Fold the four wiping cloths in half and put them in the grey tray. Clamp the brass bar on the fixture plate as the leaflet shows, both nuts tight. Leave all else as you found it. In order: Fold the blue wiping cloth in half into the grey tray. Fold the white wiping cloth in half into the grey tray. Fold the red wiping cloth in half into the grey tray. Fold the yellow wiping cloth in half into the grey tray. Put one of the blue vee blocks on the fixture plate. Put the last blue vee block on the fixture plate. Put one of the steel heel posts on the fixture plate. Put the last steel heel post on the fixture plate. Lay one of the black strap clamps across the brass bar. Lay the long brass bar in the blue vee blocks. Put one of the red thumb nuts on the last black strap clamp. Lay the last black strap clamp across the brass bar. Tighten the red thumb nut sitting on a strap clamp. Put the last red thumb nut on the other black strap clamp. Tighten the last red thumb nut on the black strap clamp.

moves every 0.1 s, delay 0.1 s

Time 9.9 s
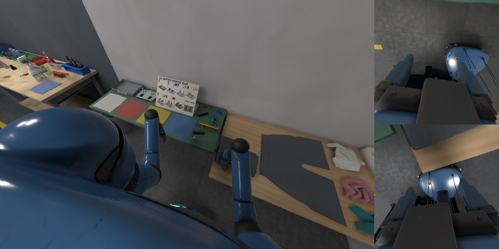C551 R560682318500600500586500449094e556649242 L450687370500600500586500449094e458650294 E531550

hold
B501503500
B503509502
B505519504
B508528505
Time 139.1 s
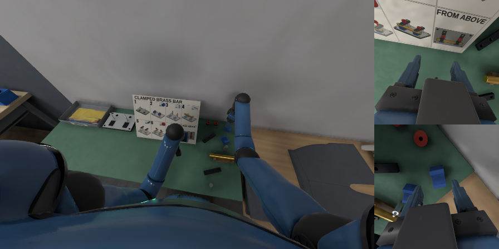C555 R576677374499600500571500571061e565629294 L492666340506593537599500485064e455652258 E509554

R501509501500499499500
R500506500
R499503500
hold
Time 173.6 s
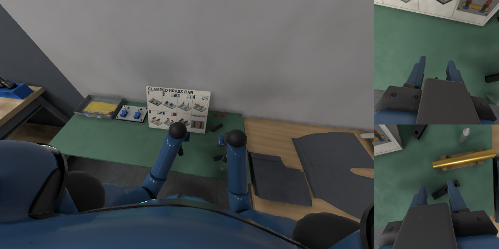C554 R553665330505593536599500486045e555653242 L494666339504594534599500486046e456652261 E509554

hold
hold
R504501503499500500500
R507501507498501500500
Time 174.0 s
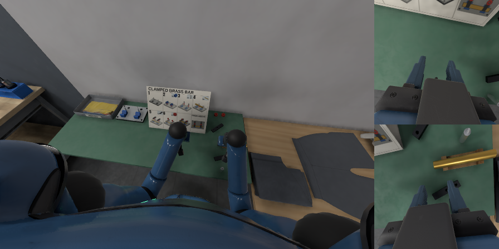C555 R553665330505593536599500486045e556653242 L494666339505594534599500486046e456652260 E509554

R512503512496501501500
R518504517495501501500
R523505521494501501500
R527506524493502502497
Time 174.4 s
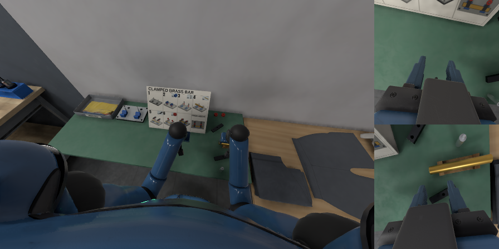C555 R559666335505595530599500484045e557652249 L494666339505594534599500486046e457652260 E509554

R528507525492502502497
R527506524492502501500
R524507522493502501500
R522509520493501501500
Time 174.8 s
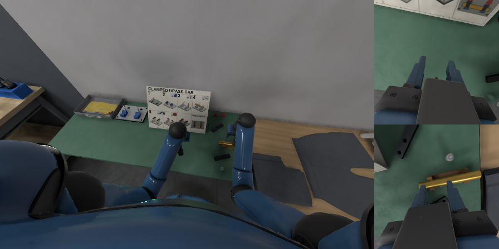C555 R571669346503598519598501482042e560648264 L494666339505594534599500486046e456652260 E509554

R519511516493501501500
R515512513493501501500
R511512510493500501500
R509510507494500501500
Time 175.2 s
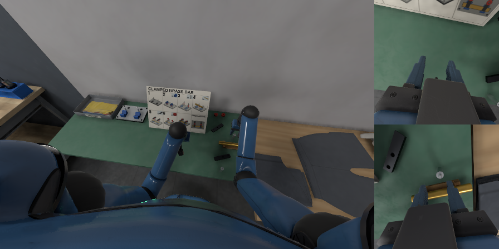C555 R579674354501600507598501480042e564642275 L494666339505594534599500486046e456652260 E509554

R506507505496500500500
R503504503498500500500
R501502501499500500500
hold
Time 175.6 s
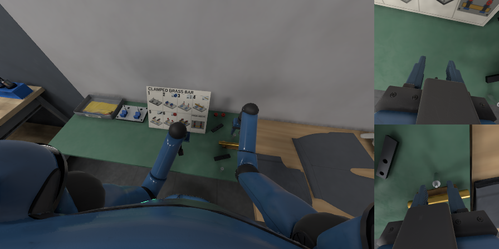C555 R582678356500600500598500480042e566639280 L494666339505594534599500486046e456652260 E509554

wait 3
R500500500
R499500501
hold
R500500500
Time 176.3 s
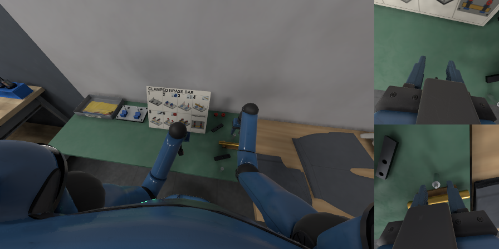C555 R582678356500600500598500480042e566639281 L494666339505594534599500486046e456652260 E509554

hold
hold
R500501500
R500504500
R500508500
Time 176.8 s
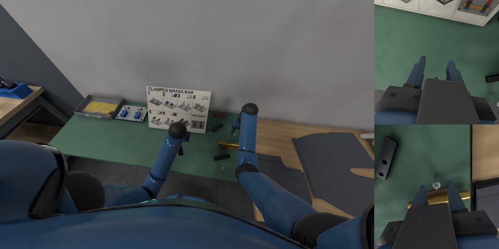C555 R582679357500600500598500480042e566639281 L494666339505594534599500486046e456652260 E509554

R500510500
R500512499
R499513499
R500512500
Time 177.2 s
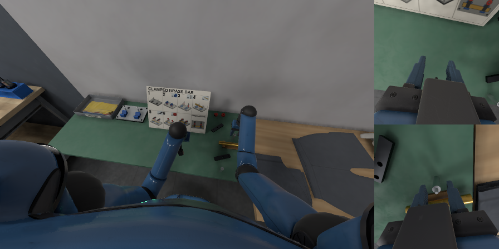C555 R582683356500600500598500480042e566640280 L494666339505594534599500486046e456652260 E509554

R500511500
R500509500
R500506499
hold
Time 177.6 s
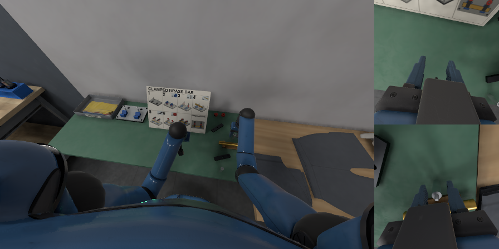C555 R582688356500600500598500480042e566640279 L494666339505594534599500486046e456652260 E509554

R500500500
R500499500500500500460
R500499500500500500460
R500500500500500500460
hold
R500499500500500500467
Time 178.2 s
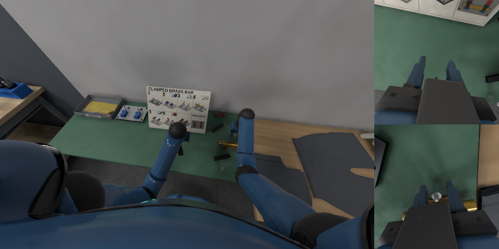C555 R582688356500600500598500480033e566640279 L494666339505594534599500486046e456652260 E509554

R500499500
hold
hold
R499496500 L501500499
R499492500 L502500497500500500497
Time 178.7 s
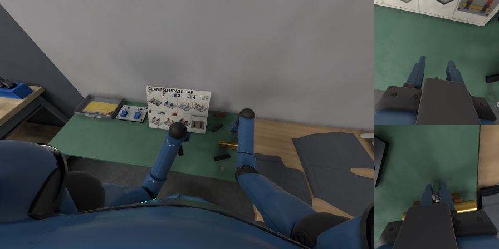C555 R582688356500600500598500480017e566640279 L494666339505594534599500486046e456652260 E509554

R500487500 L503500495
R501483499 L505500494
R502479499 L508500491500501500500
R503477498501500500500 L511500489500502499500
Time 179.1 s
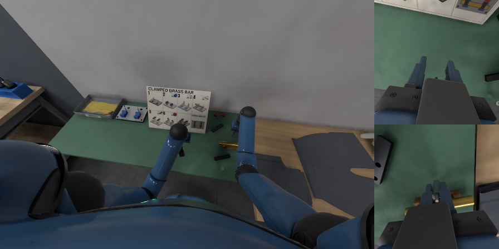C555 R582683356500600500598500480017e566640279 L496666337504594534599500486043e456652260 E509554

R507478497503500499500 L516501487499505498500
R511481495505499499500 L520501484498508498500
R515484493507498499500 L525501481498511497500
R519486492508498498500 L529501480497514496500
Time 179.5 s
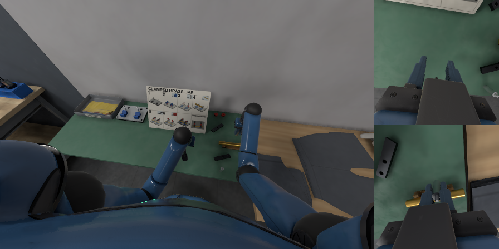C555 R585674355501600505598500481017e567640278 L502667332509594532598498479043e456652258 E509554

R520487492508498498500 L531501479497515496500
R520488491508498498500 L531502478497514496500
R520490489508498498500 L531502477497513497500
R519492487507498499500 L531502476497513499500
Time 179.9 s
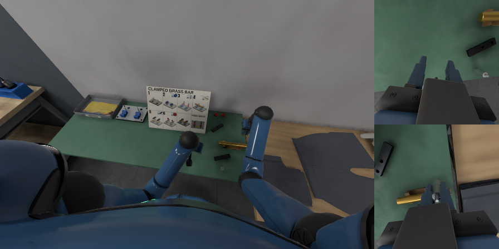C555 R593668352503598517599500484017e569643272 L515667323520595525591492459043e457652257 E509554

R519493486505497499500 L532503476497512501500
R520495485504497498500 L532505475497510502500
R519496483504497498500 L533505475498509502500
R519496483504497498500 L532504475498510502500
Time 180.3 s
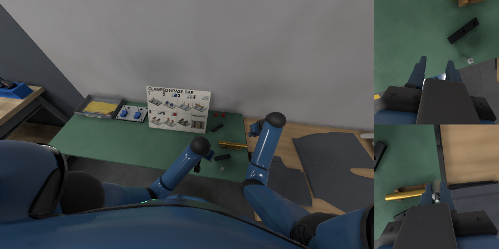C555 R602665346504597526599499488017e571646266 L529669312523596517582491444043e461652259 E509554

R517496484504498499500 L531505476497510503500
R515497486504498499500 L529506479497509504500
R512498488502498499500 L525508485497508505500
R508498492501499499500 L520510490497508506500
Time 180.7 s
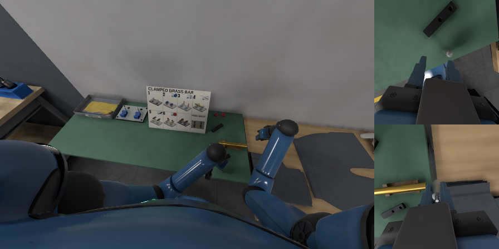C555 R610664339505595532600498492017e572648260 L543671302520597511574493433043e469650260 E509554

R505499496501500499500 L514511495497507507500
L509510499497505506500
R500499500 L506507500498503504500
L503504500499502503500
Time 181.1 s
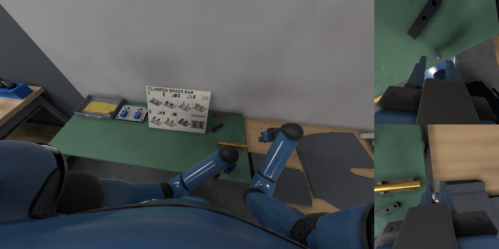C555 R612664336505594534600497493017e572648258 L550676299511599505567497426043e477648263 E509554

L501502500
hold
hold
L500502500500500500500
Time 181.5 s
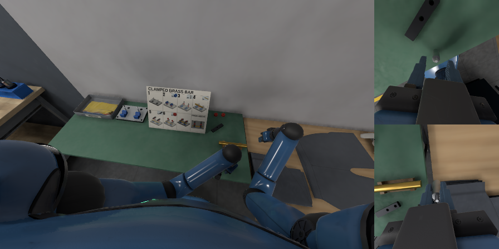C555 R612664336505594533600497493017e572648258 L551678299508600504566498425043e479647264 E509554

L500505500499500501500
L500508500499500502500
L501510501499500502500
L501512501499500503500
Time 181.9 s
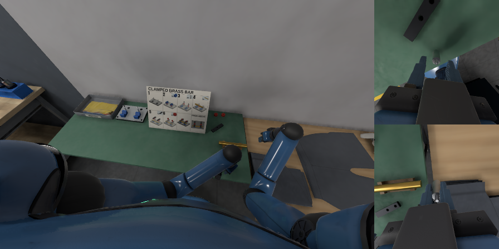C555 R612664336505594533600497493017e572648258 L551680299506600503566498425043e479647264 E509554

L500513501498500503500
L500513500498500503500
L500512500499500502500
L500509500
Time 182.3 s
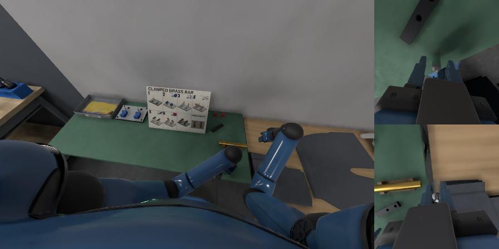C555 R612664336505594533600497493017e572648258 L551686300501600500566499425043e481646265 E509554

L500505500500500501500
L500502500
hold
hold
L500500500500500500460
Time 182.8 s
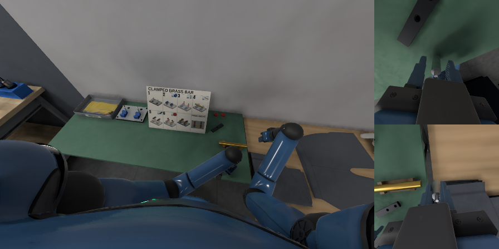C555 R612664336505594533600497493017e572648258 L552688300500600500566500425043e481646265 E509554

L500500500500500500460
L500499500500500500460
hold
L500500500500500500470
hold
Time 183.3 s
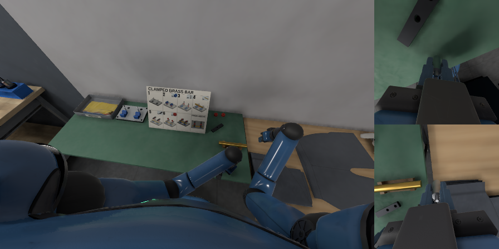C555 R612664336505594533600497493017e572648258 L552688300500600500566500425017e481646265 E509554

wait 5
L500497500
L500494500500500499500
R499499500 L499490501501500498500
R497498499 L497487502501499498500
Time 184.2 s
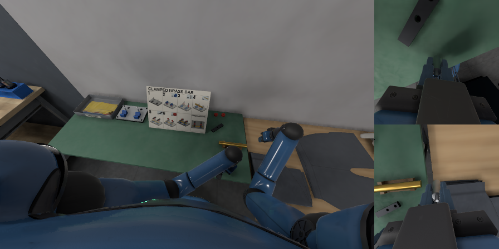C555 R612664336505594533600497493017e572648258 L552687300501600500566500425017e481646265 E509554

R493498499501500500500 L492483504502497497500
R488497499502501501500 L487481508504494495500
R483496498502502501500 L480482512505492493500
R479495498502502500500 L475483515505490493500
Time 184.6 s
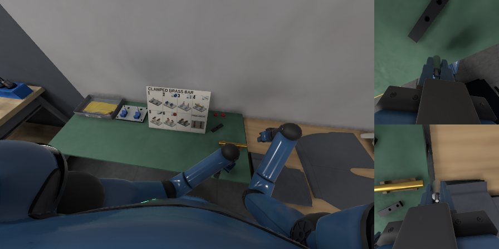C555 R609663336505594535600498492017e570649257 L548680302506600504570499428017e478647264 E509554

R477495498502502501500 L473484517505489492500
R477495498502502501500 L472484518506488492500
R476495499503502501500 L471484519506488493500
R475496498503502501500 L471485519506488493500
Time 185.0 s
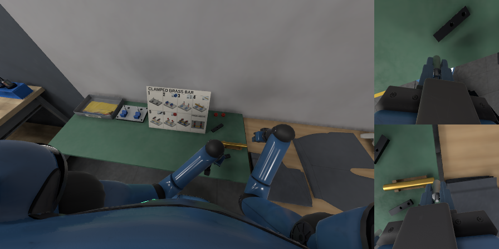C555 R600661335506593537599499489017e566650253 L537673309517598514580495440017e467650261 E509554

R472497497 L470487519505489495500
R469498497501501500500 L469490520505489497500
R466499497 L467492522504489499500
R464500496 L465494523503490501500
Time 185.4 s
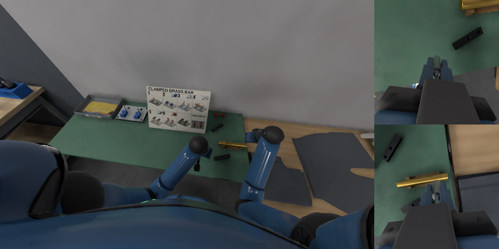C555 R587660335506591540599499486017e562651249 L524668318521595525589492455017e459652258 E509554

R462501496500500501500 L465496524503490502500
R462501496 L465496524503490503500
R462501495 L464495524502490503500
R462500495 L465495523502490502500
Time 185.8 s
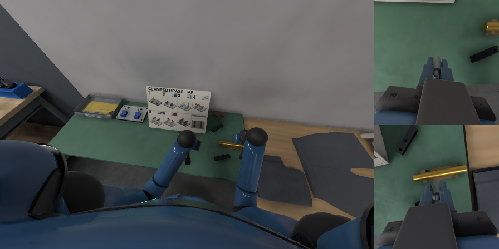C555 R571660333506591540599500486017e558652244 L508665329515594532595495468017e456652257 E509554

R466500496 L469496520503491502500
R472501497 L474497517502492502500
R480501498 L481497513501494502500
R487500498 L488498508501497501500
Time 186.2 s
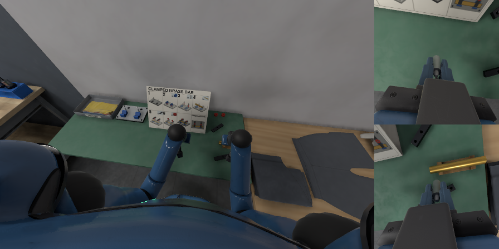C555 R556661331506591540599500486017e556653242 L494664338508593536598499482017e455652259 E509554

R494499499 L495499503
hold
L500499500500499500500
hold
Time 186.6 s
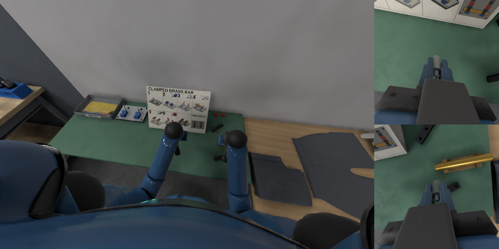C555 R553661331506591540599500486017e556653242 L491664340506593537599500484017e455652259 E509554

hold
hold
hold
B500502500
B501507500
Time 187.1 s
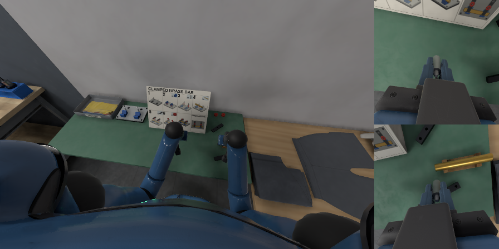C555 R553661331506591540599500486017e556653242 L491664340506593537599500485017e455652259 E509554

B503514500
B504522500
B505530500
B506536500
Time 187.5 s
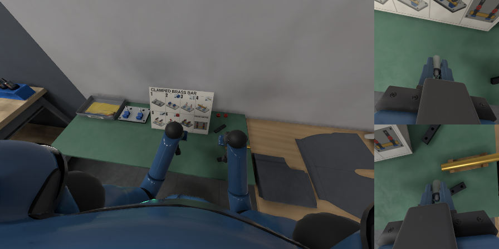C554 R552661331505591540599500486017e556653241 L491663340506593537599500485017e456652259 E509554

B508542500
B509548500
R499500500 B509553499
B510558499
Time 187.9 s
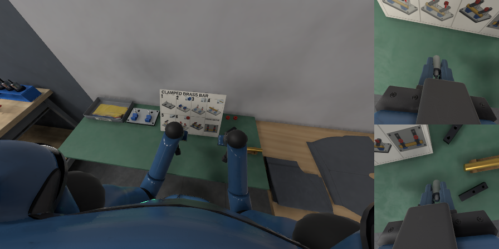C554 R553661331506591540599500486017e558653241 L491663340506593537599500485017e457652259 E509554

B511562500
B512565500
B512567500
B512568500
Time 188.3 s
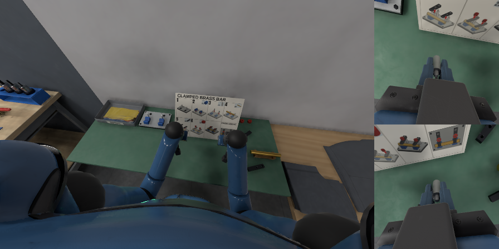C555 R553661331506591540599500486017e559653240 L491664340506593537599500485017e459652258 E509554

B512568500
B512569499
B512568499
B511566500
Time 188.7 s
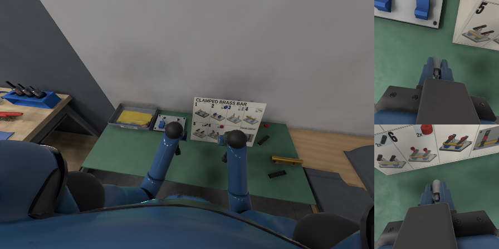C555 R553661331506591540599500486017e559653240 L491664340506593537599500485017e459652258 E509554

B511562500
B510558500
B510554500
B509550500
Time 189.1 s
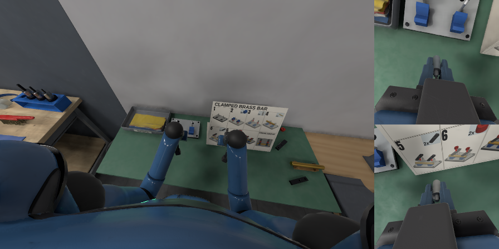C555 R553661331506591540599500486017e559653240 L491664340506593536599499485017e459652258 E509554

B508544500
B506538500
B505531500
B504524500
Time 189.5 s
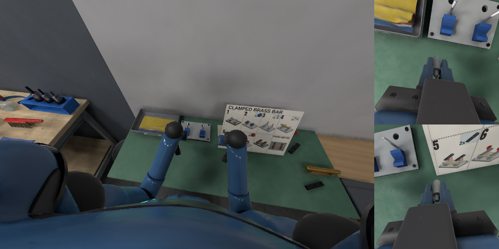C555 R553661331506591540599500486017e558653241 L491664340506593536599499485017e458652259 E509554

B503517500
B502509500
hold
hold
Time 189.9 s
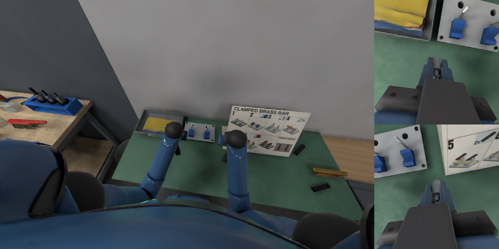C555 R553661331506591540599500486017e556653241 L491664340506593536599499485017e456652259 E509554

hold
hold
hold
hold
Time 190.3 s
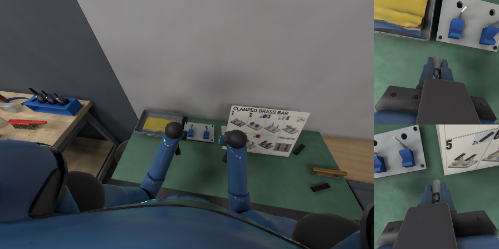C555 R553661331506591540599500486017e555653242 L491664340506593537599500485017e455652260 E509554

hold
hold
hold
R498499504499501500500
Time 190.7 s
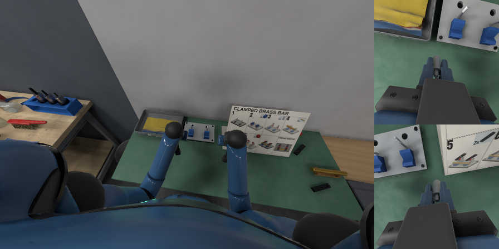C555 R553661331506591540599500486017e555653241 L491664340506593536599500485017e455652259 E509554

R494499509499502501500
R489499516498503502500
R485499523496505502500
R482498529495506503500
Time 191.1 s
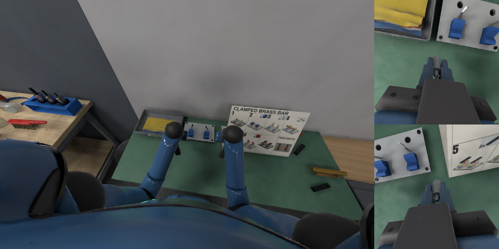C555 R549661336506593537598501482017e555652247 L491663340506593537599500485017e455652260 E509554

R480497532495507504500
R481498533494507504500
R483499533494507503500
R487499532494506503500
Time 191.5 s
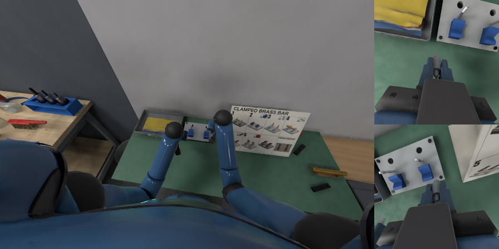C555 R541661350504596528596504471017e551647264 L491664340506593537599500485017e455652259 E509554

R492499530494506503500
R496500529494506502500
R498501529494505502500
R499502528494504502500
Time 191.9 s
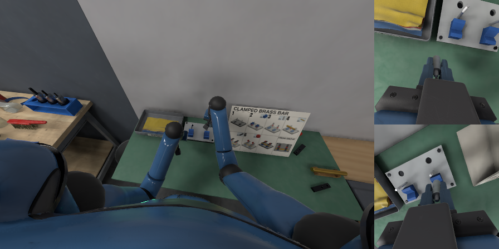C555 R538661364503598518593504462017e548639281 L491664340506593537599500485017e455652259 E509554

R499503526494504502500
R499506522494504502500
R500509516494503502500
R500513510495502501500
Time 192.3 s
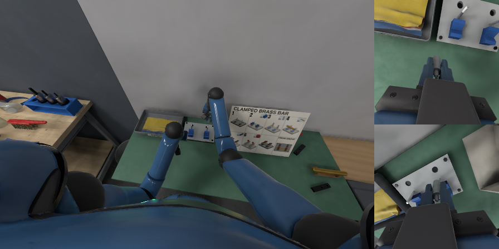C555 R537664374501600507590502456017e548630293 L491664340506593537599500485017e455652259 E509554

R500516506496501501500
R500518503497500501500
R500518501497500500500
R500519500
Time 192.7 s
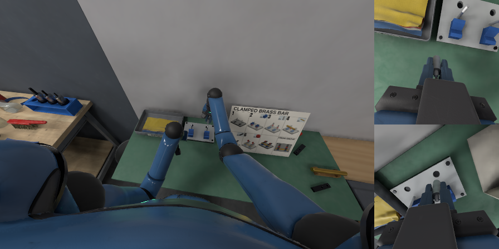C555 R538671377500600501589500455017e548625298 L491664340506593537599500485017e455652259 E509554

R499518500
R500515499
R500512499
R500509500
